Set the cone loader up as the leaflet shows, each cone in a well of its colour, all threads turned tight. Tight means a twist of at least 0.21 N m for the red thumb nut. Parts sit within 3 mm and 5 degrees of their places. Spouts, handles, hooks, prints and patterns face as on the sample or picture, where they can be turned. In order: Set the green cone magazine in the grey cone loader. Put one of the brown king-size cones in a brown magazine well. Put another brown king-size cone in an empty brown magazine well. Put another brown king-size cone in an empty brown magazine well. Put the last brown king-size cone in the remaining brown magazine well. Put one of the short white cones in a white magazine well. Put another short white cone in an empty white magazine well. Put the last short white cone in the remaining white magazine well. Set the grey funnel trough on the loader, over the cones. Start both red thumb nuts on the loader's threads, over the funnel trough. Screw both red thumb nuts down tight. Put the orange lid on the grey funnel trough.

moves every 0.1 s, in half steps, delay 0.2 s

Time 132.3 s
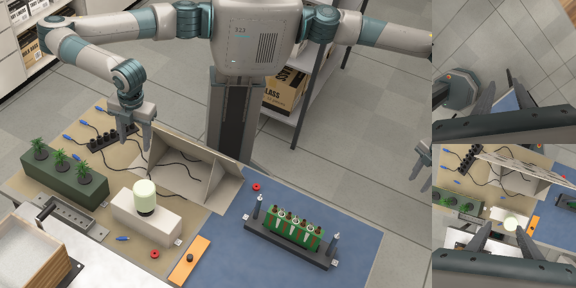C547 R456757486500600501592500461065e396703546 L696803501500600499553499415046e714718583

R432558486500550500500 L438502512502452500500
R434558484500548500500 L438504512502452500500
R434560484500548500500 L438504510500452500500
R436560484500548502500 L438504510500452502500e496498480
R436558484500550502500 L438504512500452502500
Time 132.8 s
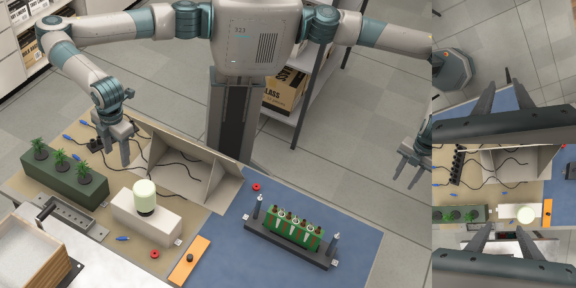C547 R442770483501600502573500432065e392707552 L684804503500600500578499438046e714719581

R436558486502550502500 L438504512500454502500
R436560486500550500500 L438504512500454500500
R436560488500548500500 L438504512500452500500
R436560488500548502500 L438504512500452500500
R436560488500548502500 L436506512500452500500
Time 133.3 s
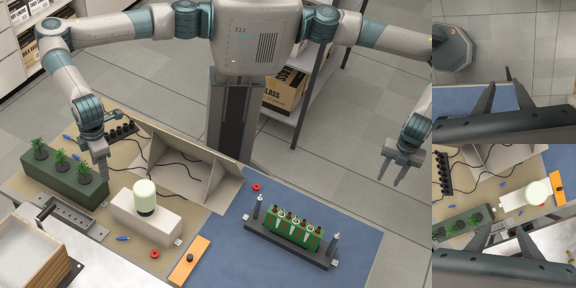C547 R429782479501600503545502411065e391711555 L671805505500600499594500467046e713720577

R436560490500550502500 L436506512500452502500
R438560490500550502500 L436506512500452502500
R438560492502548502500 L436506514500452502500
R440562494500548502500 L436508514500452500500
R442562498500548502500 L438508514502456500500e486504458
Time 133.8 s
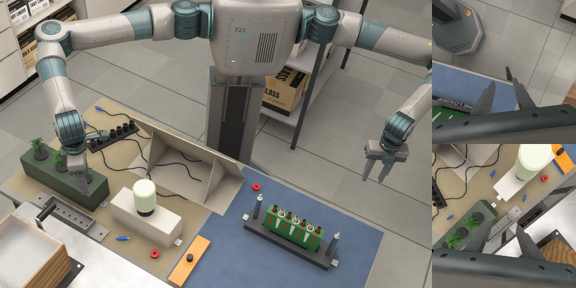C547 R416795477502600503511503401065e390715555 L658806507500600499600500501046e711722571

R444564504500550502500 L444506510500460500500
R444564508500550502500 L456504508500468500500
R448564512500548502500 L470502506500478502500
R452562518502546502500e502512496 L484502506500488502500
R458556520502542502500
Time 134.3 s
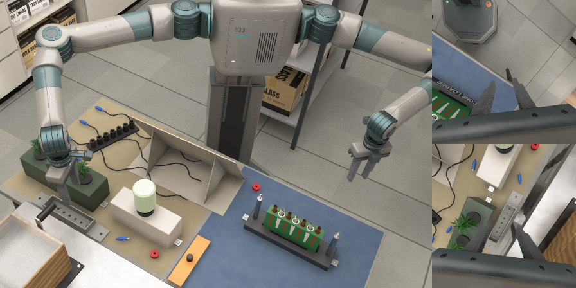C547 R404809477502600504476504403065e390718556 L646808509501600500596499529046e708723564

R470544516500534502500 L498500504500498500500
R478532514500524500500
hold
hold
hold
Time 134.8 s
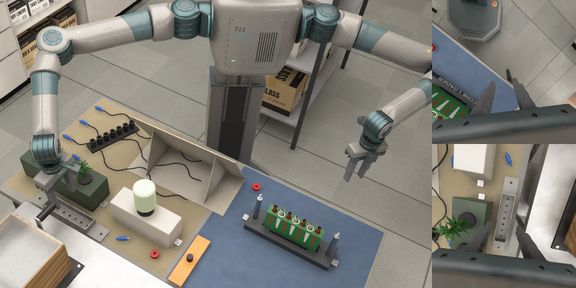C547 R397819480502600504453505412065e390720556 L645808509500600500595500533046e708723564

hold
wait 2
L502498500
L504500500
hold
hold
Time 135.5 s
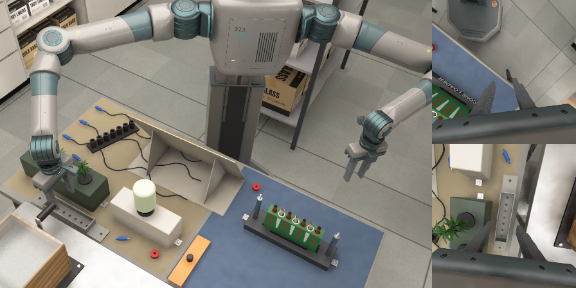C547 R397819480503600504452505413065e390720556 L645808509500600500595500533046e708723564

hold
hold
R502510502
R502524502
R502546502
R502562502498500502500
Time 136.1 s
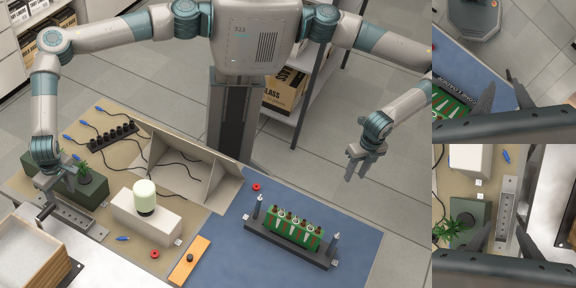C547 R397821480503600504452505413065e390721556 L645808509500600500595500533046e708723564

R500574504
R502580504
R502580504
R502576502
R502562502e516524472
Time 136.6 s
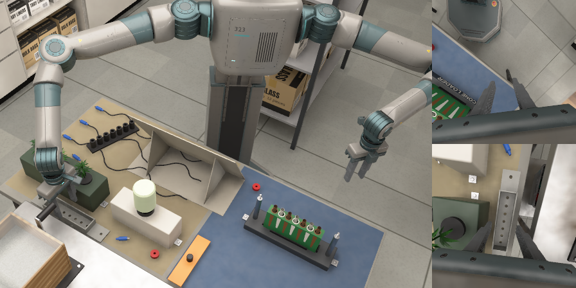C547 R397836480502600504452504413065e393726552 L645808509500600500595500533046e708723564

R500546502
R500526502
hold
hold
hold
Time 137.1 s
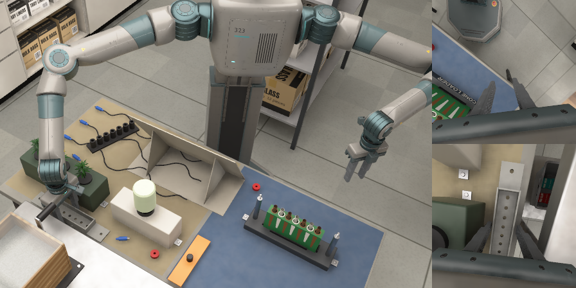C547 R397845480502600504452504413065e395730548 L645808509500600500595500533046e708723564

R500498502500500500460
R500498502500500500460
R500498500500500500460
R502498502500500500490
R502498502500500500490
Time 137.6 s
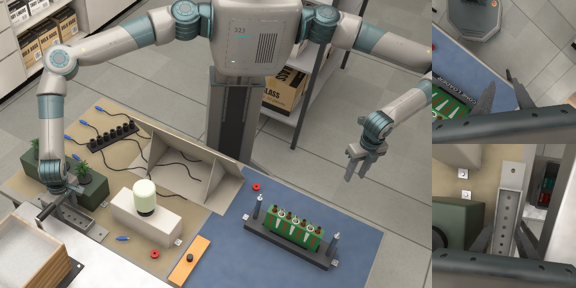C547 R397846480502600504452504413053e395730548 L645808509500600500595500533046e708723564

R502498502500500500490
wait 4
R500486502
R500468502
R500436500
R504406502
R514382498
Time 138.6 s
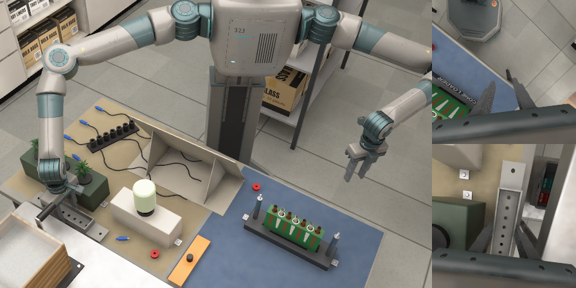C547 R397842480502600504452504413053e394728550 L645808509500600500595500533046e708723564

R526368496
R542366488
R554368486
R566372480500500500500e500462496
R574376478e506464482
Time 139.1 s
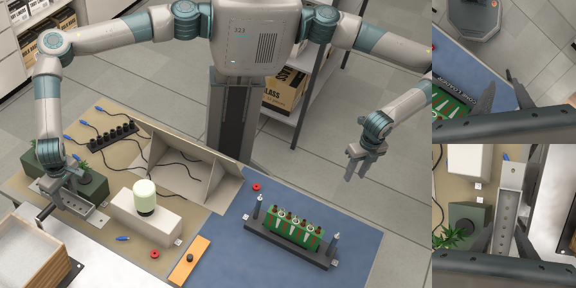C547 R402817478502600503452504413053e390720555 L645808509500600500595500533046e708723564

R582382478e512466476
R590388476500500500500e516468466
R598396476e520466460
R608406475
R618420479500500502500
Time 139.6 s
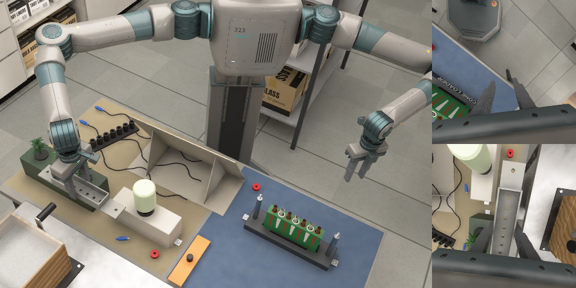C547 R419793473502600503451504413053e392713551 L645808509500600500595500533046e708723564

R628432481
R634448483498500500500
R636458485
R640472489
R642482491e560482420
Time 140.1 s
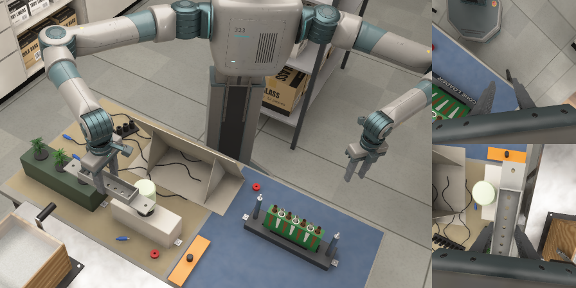C547 R445780468501600502451502413053e399708539 L645808509500600500595500533046e708723564

R644492493e564486420
R644498495e570484420
R644504497498500500500
R642508497
R642510497
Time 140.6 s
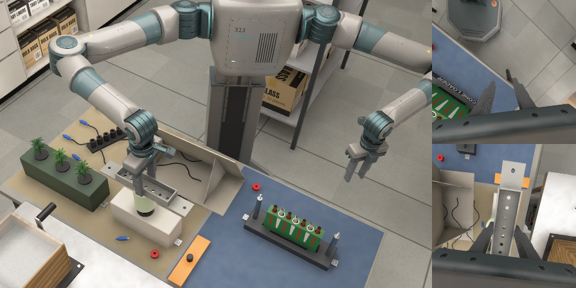C547 R474779466501600502451502413053e412705523 L645808509500600500595500533046e708723564

R642514499
R642514499
R642514499e604502427
R642516499e610500431
R642518499498500500500
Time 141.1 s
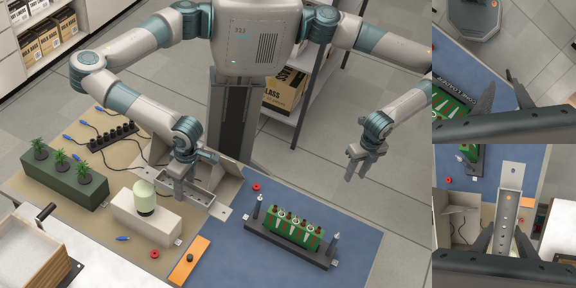C547 R503782465500600502451502413053e430705508 L646808509500600500595500533046e708723564

R642518501
R640518501
R640520501
R640522501
R640522503
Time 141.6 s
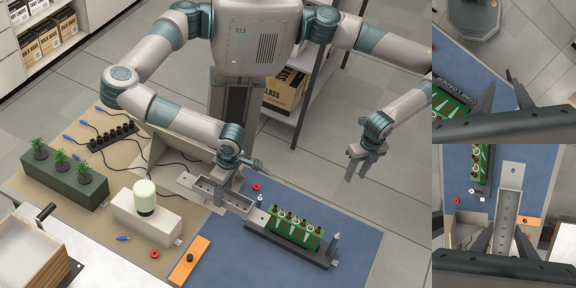C547 R532786465500600501451501413053e454707496 L646808509500600500595500533046e708723564

R640524503
R638524503
R638526505498500500500
R638528505
R636530507
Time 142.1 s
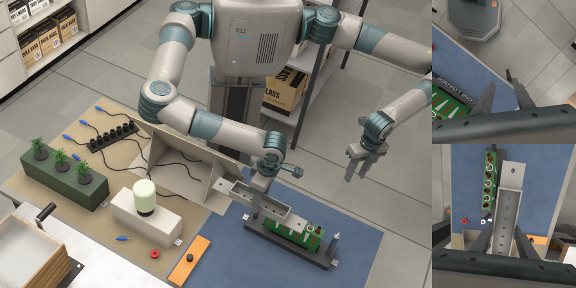C547 R562792465499600501451501413053e481711490 L646808509500600500595500533046e708723564

R628532509e634522507
R614532509496498498500e620524513 Le498502496
R586528510
R558522510
hold
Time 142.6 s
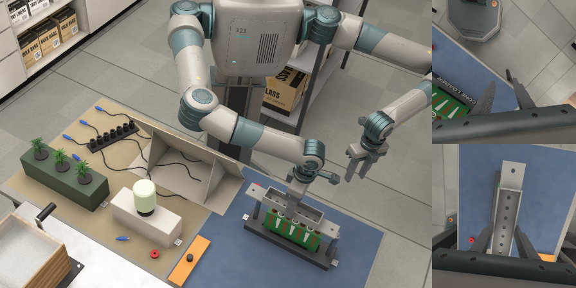C547 R587799466499600500452500413053e507716491 L646808509500600500595500533046e708723564

R512504504
hold
hold
hold
hold
hold
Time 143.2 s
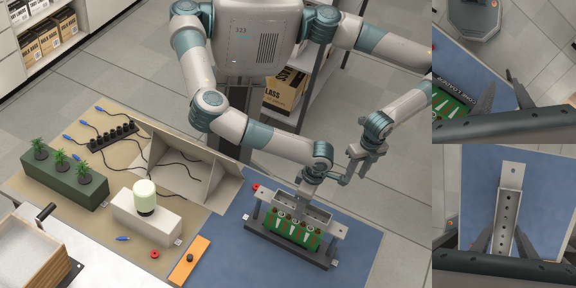C547 R591801467500600500452500412053e511718492 L646808509500600500595500533046e708723564

R494496502
R492496502
hold
hold
hold
R496504504502502500500
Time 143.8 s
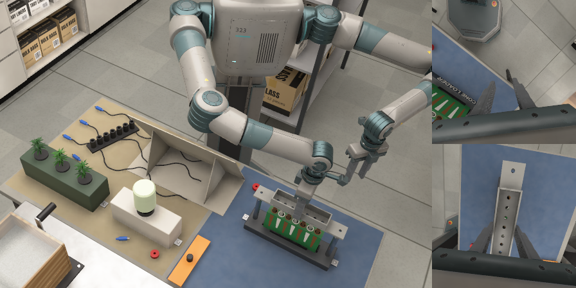C547 R591801467500600500452500412053e510718492 L646808509500600500595500533046e708723564

R496512504
R496516506
R498516504
R498518504
R498522504
R496524502
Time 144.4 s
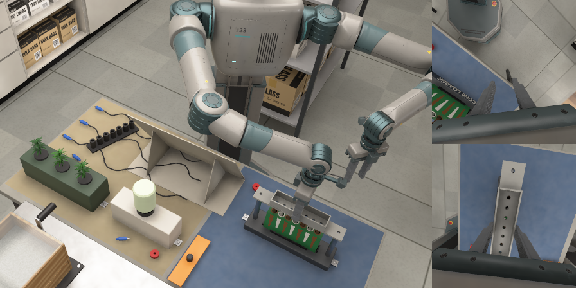C547 R591804467500600501451500413052e510720492 L646808509500600500595500533046e708723564

R498522502
R498514502
hold
hold
hold
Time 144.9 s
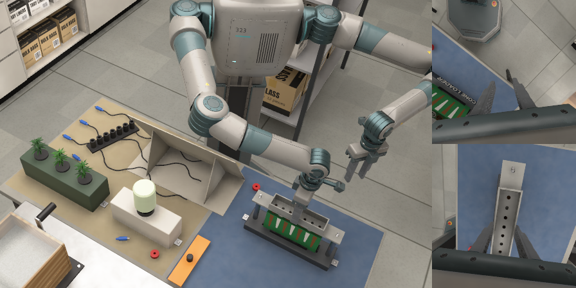C547 R590808467499600501451500413052e511722492 L646808509500600500595500533046e708723564

R498500502500500498512
hold
hold
hold
R498490502 L490500502
R498478502 L478504504
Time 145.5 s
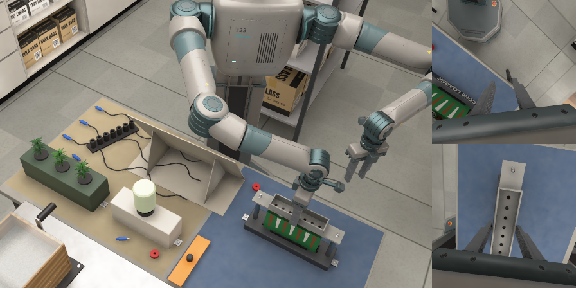C547 R590809467500600501451501413064e511723492 L646808509500600500595500533046e708723564

R494460500500496500500 L454514504
R486442498500488500500 L424524506
R466436488500478500500 L396534509e456532418
R436442474500468500500 L376542511e441538402
R406460463500460500500 L366546513
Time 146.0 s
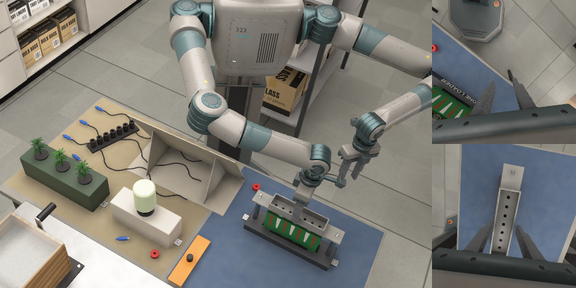C547 R589801466500600501456501410064e508718491 L635812510500600500595500533046e704727556

R384482455500454500500 L360546517
R370504453500452500482 L358546521
R366520451500452500500 L358546523e401562403
R364530453500452500500 L358546525e394564409
R366538453500450500500 L360546527e386564415
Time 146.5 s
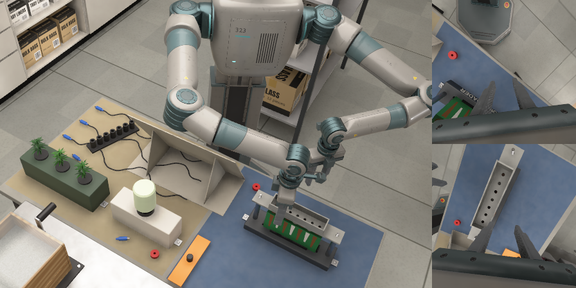C547 R567798457500600500486500401046e489716489 L608822513501600500595499533046e687738535

R366542453500450500500 L360546529e380568425
R366544455500450500500 L360548531e376568433
R366546455500452500500 L364548531500500502500
R366548457500452500500 L374548529
R368548457500452500500 L394544527
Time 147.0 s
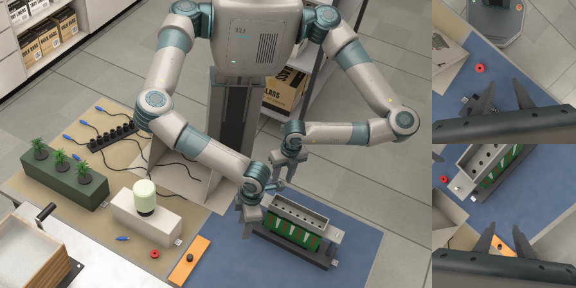C547 R539806447500600501521501402046e469720492 L579832518501600500594499533046e662751519

R368550461500450500500 L424536520
R368552465498450500500 L454526512
R368552469498450500500 L478514508
R368554477498450502500
R368558485498450502500 L498500502
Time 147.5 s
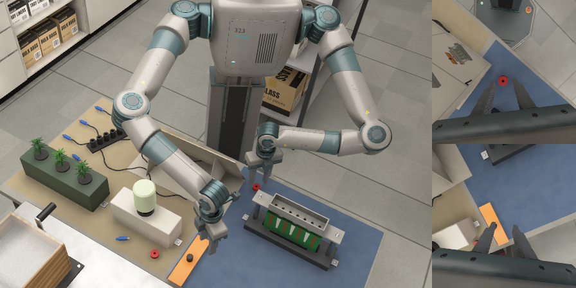C547 R512817438501600501553500415046e454726496 L564839521500600501594499533046e647760515

R370560501500452500500e440526530
R376562523500454500500
R386562541500460500500
R398566553498464500500
R420558550500472500500
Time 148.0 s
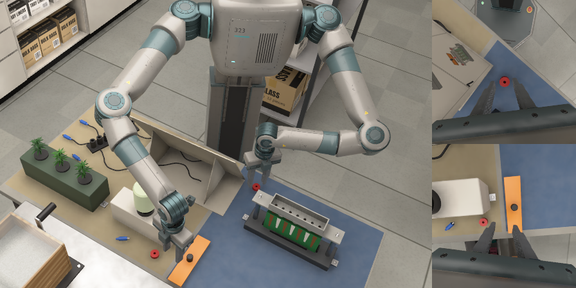C547 R486830439500600501578500437046e439732503 L564839521500600500594500533046e647760515

R444546540500482500500
R468532526
hold
hold
hold
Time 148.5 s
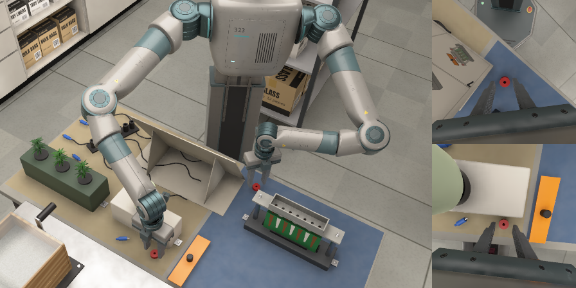C547 R474840446501600501585500448046e430735510 L564839521500600500594500533046e647760515

hold
hold
hold
hold
R506496502
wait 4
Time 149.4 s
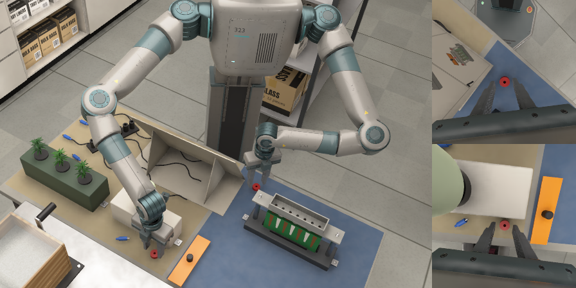C547 R475840446501600501585500448046e430736510 L564839521500600500594500533046e647760515

R502510502498498502500 L504512500
R502522500 L504524500
R502534500 L506534500
R502534500 L504536500
R500524502 L502526500
L502514502e498502500
